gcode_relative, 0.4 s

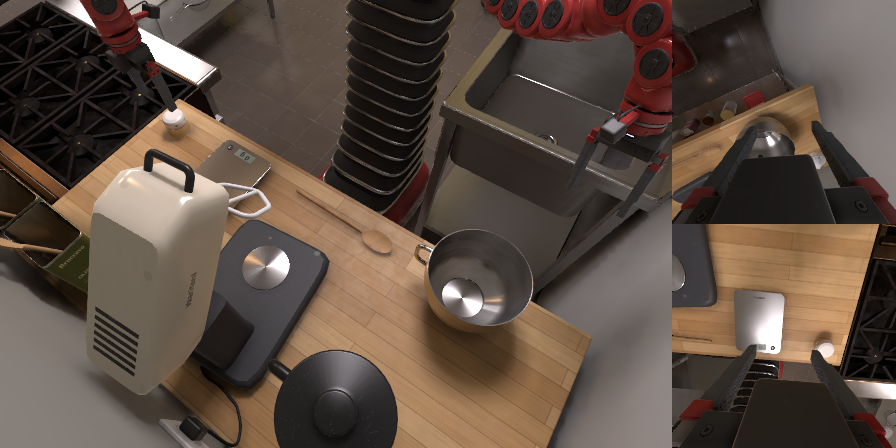R 655 -168 269, 0 0 -100, 0 -100 0, 80. L 396 688 283, 28 15 -95, 26 94 22, 80. Camera 953 555 890, -37 -31 -88, -58 81 -4

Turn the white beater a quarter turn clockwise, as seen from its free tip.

T1 G91 G1 X0.4 Y0.1 Z0.0
T2 G91 G1 X12.9 Y0.6 Z-1.9 A0.9 B-1.4 C0.0 S80.0
